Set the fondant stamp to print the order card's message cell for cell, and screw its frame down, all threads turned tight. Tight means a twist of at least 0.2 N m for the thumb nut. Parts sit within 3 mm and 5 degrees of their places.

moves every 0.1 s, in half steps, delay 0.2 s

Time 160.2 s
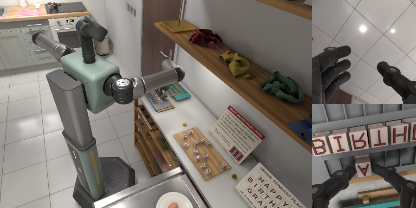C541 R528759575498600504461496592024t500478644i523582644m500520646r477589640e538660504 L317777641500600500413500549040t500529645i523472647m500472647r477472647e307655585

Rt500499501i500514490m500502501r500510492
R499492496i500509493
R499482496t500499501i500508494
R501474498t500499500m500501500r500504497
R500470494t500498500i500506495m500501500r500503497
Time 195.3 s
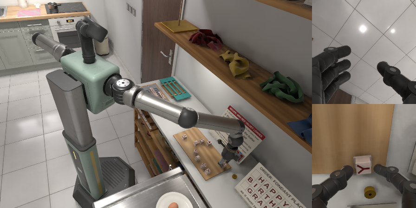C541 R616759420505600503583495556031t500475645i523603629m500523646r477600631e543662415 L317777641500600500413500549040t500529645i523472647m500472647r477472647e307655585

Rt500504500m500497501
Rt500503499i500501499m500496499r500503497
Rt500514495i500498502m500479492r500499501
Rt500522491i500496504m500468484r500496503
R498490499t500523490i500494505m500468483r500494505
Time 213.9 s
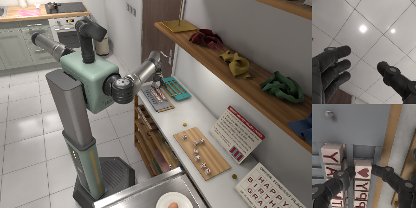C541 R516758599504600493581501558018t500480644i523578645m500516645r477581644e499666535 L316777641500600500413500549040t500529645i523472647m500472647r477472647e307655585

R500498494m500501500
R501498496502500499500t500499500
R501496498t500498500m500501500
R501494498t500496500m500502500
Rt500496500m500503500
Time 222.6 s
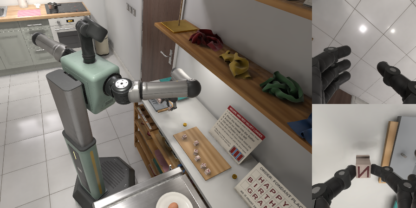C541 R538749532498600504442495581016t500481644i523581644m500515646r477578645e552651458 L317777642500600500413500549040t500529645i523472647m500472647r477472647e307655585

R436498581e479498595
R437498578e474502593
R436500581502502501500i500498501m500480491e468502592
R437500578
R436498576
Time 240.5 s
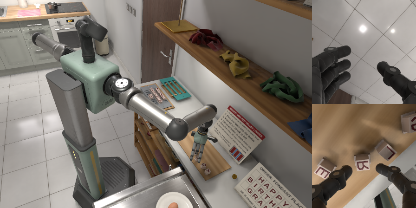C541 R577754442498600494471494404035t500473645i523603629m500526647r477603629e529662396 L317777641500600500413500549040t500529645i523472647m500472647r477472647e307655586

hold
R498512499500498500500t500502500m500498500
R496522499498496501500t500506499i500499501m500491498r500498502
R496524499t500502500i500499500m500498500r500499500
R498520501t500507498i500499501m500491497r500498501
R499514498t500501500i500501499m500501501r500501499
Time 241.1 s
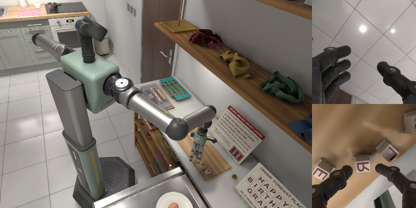C541 R576756442498600494473493404032t500474645i523603629m500524646r477603629e530661397 L317777641500600500413500549040t500529645i523472647m500472647r477472647e307655586

R499508498t500504501m500497501
Rt500503501m500498502
Rt500504500r500503497
Rt500508497i500500499m500487495r500501499
Rt500516493i500497502m500476488r500497502
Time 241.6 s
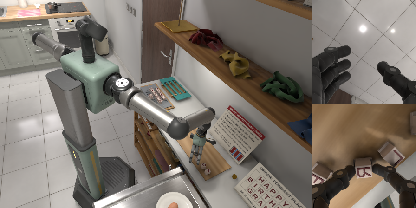C541 R576760442498600493473493404023t500479645i523601631m500519647r477601631e531661398 L317777641500600500413500549040t500529645i523472647m500472647r477472647e307655586

R499490498t500517492i500494505m500473486r500495504
R499478496t500515494i500494505m500477490r500493505
R499468498t500516494i500495503m500476490r500495504
R499462502t500517494i500496503m500475489r500497502
R496466522500496500500
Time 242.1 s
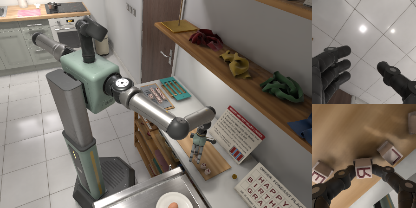C541 R576758442498600493473493404018t500481644i523594637m500517646r477593637e530661397 L317777641500600500413500549040t500529645i523472647m500472647r477472647e307655586

R492476544500494500500t500516494i500495503
R485486573500492500500t500515494i500498501m500476489r500498501
R481496593500492500500t500514494m500478490r500496502
R474498605502494499500t500514495i500498501m500479491e541498557
R469498602502496499500t500513495i500496502r500496502e540500561
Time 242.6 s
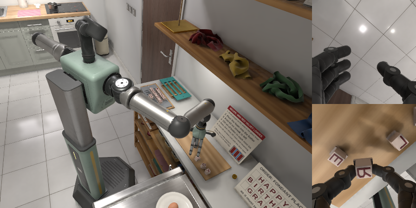C541 R574751451499600493477493403018t500481644i523587641m500517646r477589640e533660401 L317777641500600500413500549040t500529645i523472647m500472647r477472647e307656586

R462498600r500495502e539498566
R457500599i500496502m500480491r500495502e539496572
R455500598i500496502m500480492r500495502
R454500596i500496502r500496502e532486576
R451500599502498501500e530474585
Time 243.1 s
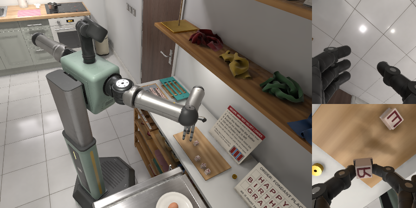C541 R565751479500600493480493402018t500481644i523584643m500517646r477582643e544659418 L317777641500600500413500549040t500529645i523472647m500472647r477472647e307656585

R453496597i500497501e525462595
R451498593e519460603
R454498594e512470602
R454498594500502500500e507484604
R454498594501504502500t500512495i500499500m500481492
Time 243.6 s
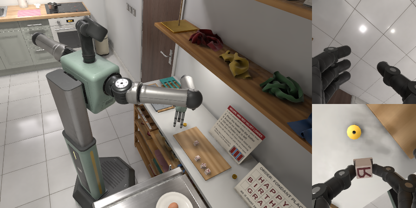C541 R553751506500600494481494402018t500481644i523579645m500517646r477578645e551652442 L317777642500600500413500549040t500529645i523472647m500472647r477472647e307656585

R451500593502508501500
R450500593502514501500e489492599
R449498591502524499500e481484601
R444498589500536500500e476494598
R437498580500546500500t500513495m500479491
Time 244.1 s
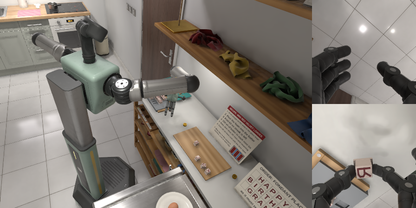C541 R539751532499600494474494404018t500481644i523577645m500517646r477578645e551649470 L317777642500600500413500549040t500529645i523472647m500472647r477472647e306656585

R435498570501552502500e472502577
R433498563502556501500e468494571
R433498556502556499500
R432498553500554500500
R435500548501550502500e470510554
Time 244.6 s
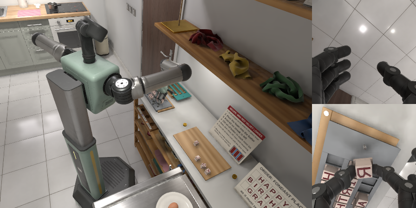C541 R523751554497600495436494423018t500481644i523577645m500517646r477578645e543648493 L317777642500600500413500549040t500529645i523472647m500472647r477472647e306656585

R450502535501536502500e473496543
R469504521500524500500e480496531
R486502508
hold
hold
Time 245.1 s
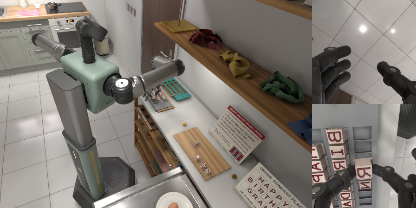C541 R508751566496600496412494453018t500481644i523577645m500517646r477578645e536649505 L317777642500600500413500549040t500529645i523472647m500472647r477472647e306656585

hold
hold
hold
hold
R501498496
hold
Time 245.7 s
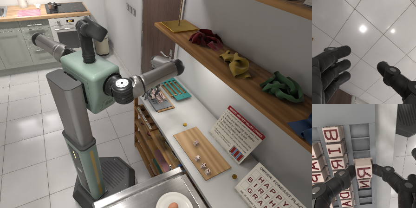C541 R507752566496600496411494454018t500481644i523577645m500517646r477578645e536649506 L317777642500600500413500549040t500529645i523472647m500472647r477472647e306656585

hold
hold
R503506495510502499500
R502514493518502497500
R504518491520500496500
R502518493518500497500
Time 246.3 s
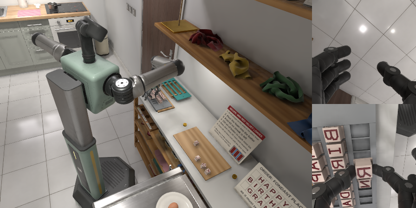C541 R508752566496600499411496454018t500481644i523577645m500517646r477578645e537650504 L317777642500600500413500549040t500529645i523472647m500472647r477472647e306656585

R500518494512500499500
R499514496
R499508496
R498504494
R498504494494500502500
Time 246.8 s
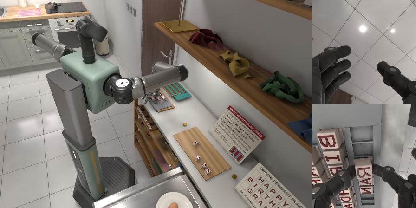C541 R508757565498599511411503454018t500481644i523577645m500517646r477578645e541653497 L317777641500600500413500549040t500529645i523472647m500472647r477472647e306656585

R499504498488500501500t500510497m500484494
R501506502482500503500t500503499m500495498
R501508504480500504500t500499500m500501500
R501506502486500502500
R499502498t500499500
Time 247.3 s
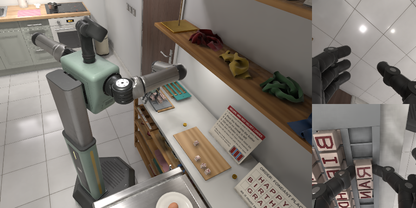C541 R508759565496600503411498454019t500481645i523577645m500517646r477578645e539654502 L317777641500600500413500549040t500529645i523472647m500472647r477472647e306656585

R499498496t500498500m500500499
R499496496t500495501i500502499m500503500r500502499
R499496496t500493501i500509495m500506500r500509495
Rt500492500i500514493r500514492
Rt500492500i500518490m500503500r500514492
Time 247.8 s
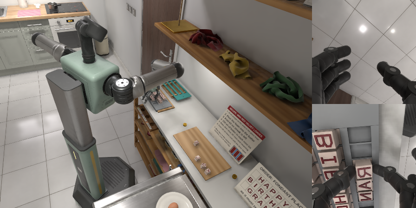C541 R507759565496600497411495455023t500479644i523578645m500520646r477578645e536654506 L317777641500600500413500549040t500529645i523472647m500472647r477472647e306656585

Rt500492500i500513492r500513492
Rt500493501i500511492r500510493
Ri500507494r500509493
hold
R504496499
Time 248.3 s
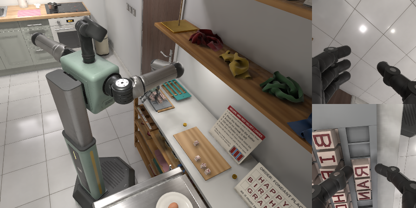C541 R507758565496600497411495454033t500474644i523597634m500524646r477596635e536654506 L317777641500600500413500549040t500529645i523472647m500472647r477472647e306656585

R504488499t500494502i500502498r500502498
R501480498i500503497
R501470496t500495501m500502500
R510470485500502500500t500499500
R525478470500504500500t500503499
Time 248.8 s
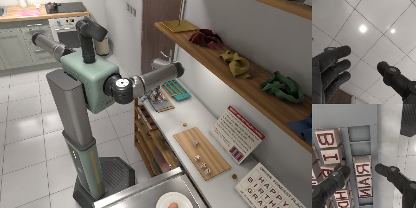C541 R507756565496600497411495455037t500469645i523600631m500524646r477602630e537653505 L317777642500600500413500549040t500529645i523472647m500472647r477472647e306656585

R545488448500506500500t500504499e526486453
R561494431500508500500
R572498417500510500500t500503500
R571500413500510500500
R568498410500510500500t500501500
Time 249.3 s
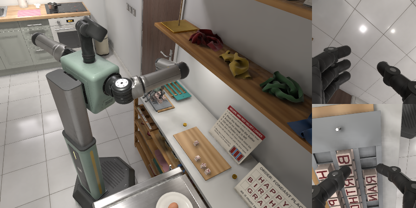C541 R516751555496600497409495459038t500471645i523600631m500526646r477602629e543649494 L317777642500600500413500549040t500529645i523472647m500472647r477472647e306656585

R566498411500510500500e524496408
R567500408500510500500e518496403
R566500409500510500500e513502405
R566500409500510500500e505502409
R566500411500510500500
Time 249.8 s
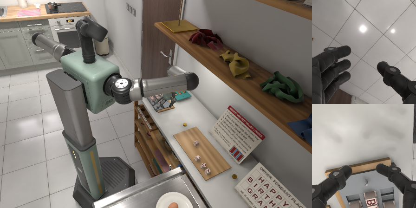C541 R535751532495600498406495468036t500472645i523600631m500526646r477602629e551648467 L317777642500600500413500549040t500529645i523472647m500472647r477472647e307656585

R569498412500510500500
R571498411500510500500
R571500411498510499500
R571500413498512499500
R571500411500512500500e484506436
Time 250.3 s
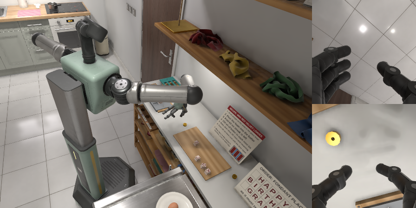C541 R554751508494600499403494477036t500472645i523600631m500526646r477602629e551650441 L317777641500600500413500549040t500529645i523472647m500472647r477472647e306656585

R570500409500510500500
R565500407499510498500
R559500406499510498500
R556498403500510500500
R550498398500510500500
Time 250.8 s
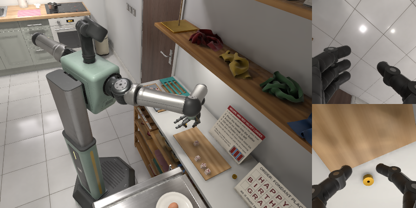C541 R573752484494600499401494487036t500472645i523600631m500526646r477602629e546653424 L317777641500600500413500549040t500529645i523472647m500472647r477472647e307656585

R541500397499510498500
R534500393498512499500
R526500393498512501500
R517500391500510500500
R506500388499510498500
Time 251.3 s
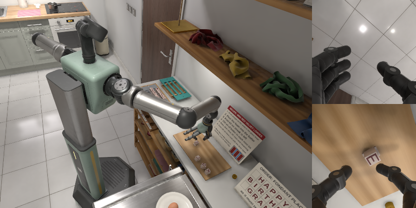C541 R586752457494600500400494497036t500472645i523600631m500526646r477602629e539658409 L317777641500600500413500549040t500529645i523472647m500472647r477472647e307656585

R495498387499510498500
R486498392498510501500e457508452
R483500403498510501500e464494460
R486506427e473490472
R489512453500504500500e482490482
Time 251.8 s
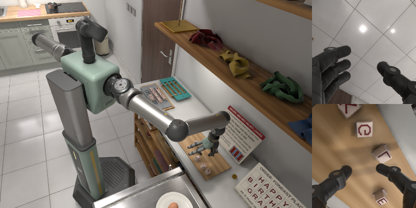C541 R587752428494600501400494506036t500472645i523600631m500526646r477602629e529663396 L317777641500600500413500549040t500529645i523472647m500472647r477472647e307656585

R496512478
hold
hold
hold
R498498499
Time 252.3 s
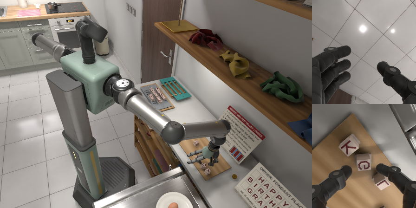C541 R585754417494600501401494510036t500472645i523600631m500526646r477602629e524662391 L317777641500600500413500549040t500529645i523472647m500472647r477472647e307656585

hold
hold
R498500499
hold
R498498499
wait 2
R498510501t500502500i500502498m500498500
R499522502500498500500t500505499m500493499r500499501
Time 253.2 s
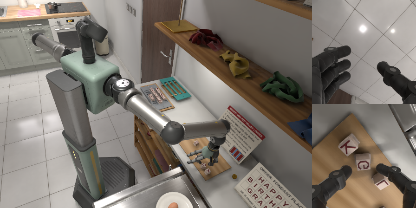C541 R585754417494600501401494510036t500472645i523600631m500526646r477602629e524662391 L317777641500600500413500549040t500529645i523472647m500472647r477472647e307656585

R498524501t500501500m500499500r500501500
R499520498500498500500t500504499m500495499r500500501e504492505
R499514498t500511497i500501499m500485495r500496504
R498508501t500502500i500503497m500498500r500499500
Rt500503501m500498502r500501499
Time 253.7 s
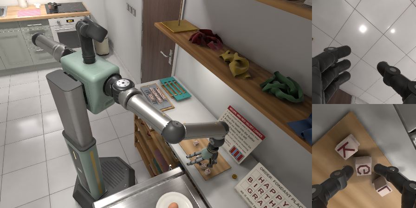C541 R585759417493600501401493509030t500475645i523599632m500523646r477603629e525661392 L317777641500600500413500549040t500529645i523472647m500472647r477472647e307656585

Rt500504499i500503497m500494499r500501499
R499500498t500514495i500500499m500479491r500496504
Rt500521490i500497502m500468482r500494505
R498490499i500495504m500470484r500494505
R498478499t500522490i500496503m500469484r500494505
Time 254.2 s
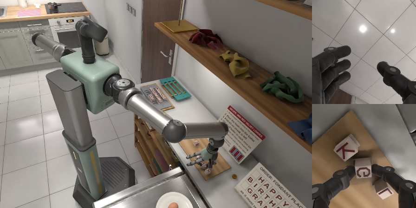C541 R584760418493600501401493508019t500479644i523598634m500517645r477601630e526661393 L317777641500600500413500549040t500529645i523472647m500472647r477472647e307656585

R499466498t500522491i500497502r500493505e495488495
R499460502e497484497
R502464520498498501500t500521491r500494504e507486504
R508468543500496500500i500501499r500494504e515488517
R512480571500492500500e527492530
